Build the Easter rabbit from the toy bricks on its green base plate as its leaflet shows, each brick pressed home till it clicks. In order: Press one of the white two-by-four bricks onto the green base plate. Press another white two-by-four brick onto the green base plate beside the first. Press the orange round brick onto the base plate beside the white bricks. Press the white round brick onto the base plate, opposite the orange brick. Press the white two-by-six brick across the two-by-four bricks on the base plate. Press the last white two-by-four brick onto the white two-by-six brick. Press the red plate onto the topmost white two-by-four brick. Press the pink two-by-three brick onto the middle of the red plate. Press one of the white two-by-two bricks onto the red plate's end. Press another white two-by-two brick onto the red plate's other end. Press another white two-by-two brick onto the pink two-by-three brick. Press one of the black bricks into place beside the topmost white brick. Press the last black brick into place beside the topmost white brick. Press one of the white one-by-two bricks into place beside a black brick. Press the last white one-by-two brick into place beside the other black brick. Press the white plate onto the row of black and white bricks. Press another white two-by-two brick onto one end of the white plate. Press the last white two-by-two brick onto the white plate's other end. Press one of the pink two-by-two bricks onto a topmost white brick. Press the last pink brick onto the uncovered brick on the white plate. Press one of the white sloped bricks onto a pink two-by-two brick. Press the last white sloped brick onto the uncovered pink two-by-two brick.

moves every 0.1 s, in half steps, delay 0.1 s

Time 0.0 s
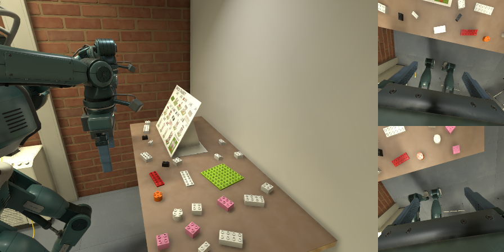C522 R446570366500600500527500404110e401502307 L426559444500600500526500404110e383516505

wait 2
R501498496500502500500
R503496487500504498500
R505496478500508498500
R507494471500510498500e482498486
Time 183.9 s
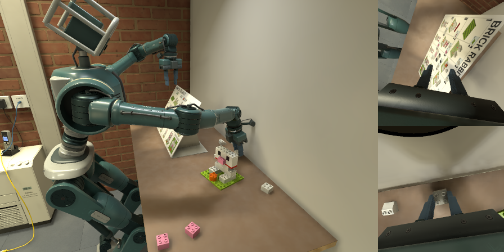C522 R560623463525596509534500406030e498558403 L478553522500600500584500555040e424516573

R475422475500488500500
R463418462500486500500
R452422448498486500500
R443430440499486502500
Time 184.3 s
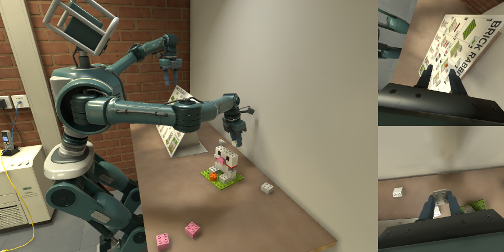C522 R554607456525596512542500409030e498550392 L478553522500600500584500555040e424516573

R438442433500486502500
R437452430500486502500e467472411
R440466435499488502500
R448480443499490502500
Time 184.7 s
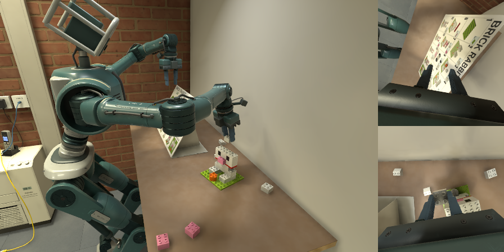C522 R540594441523596514552500414030e490542368 L478553522500600500584500555040e424517573

R460496459500492502500
R472508470500494500500
R483514484
R494514491
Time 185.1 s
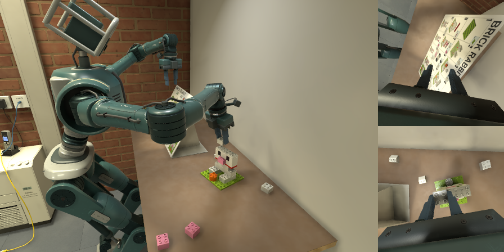C522 R534594434522596515555500417030e486543361 L478553522500600500584500555040e424516573

R500508498
R500504500
hold
hold
hold
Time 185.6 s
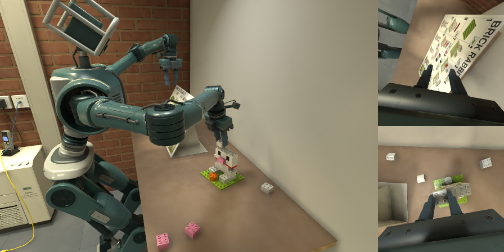C522 R533596434522596515555500417030e486543360 L478553522500600500584500555040e424516573

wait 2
R496504499
R491508498
R496508499
R500506500
R504506501
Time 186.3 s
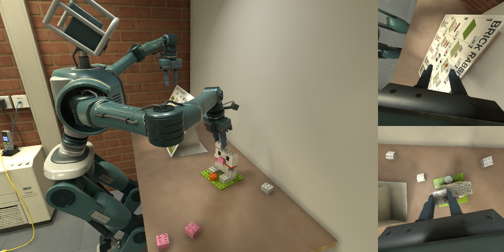C522 R533597434522596515555500417030e485544359 L478553522500600500584500555040e424516573

R504504499
R502502501
R501502504
hold
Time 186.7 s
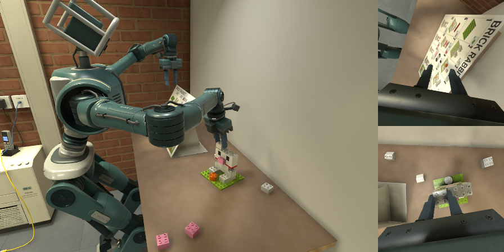C522 R533598434522596515555500417030e486544360 L478553522500600500584500555040e424516573

R496502501
R496502499
R497502497
R500506498
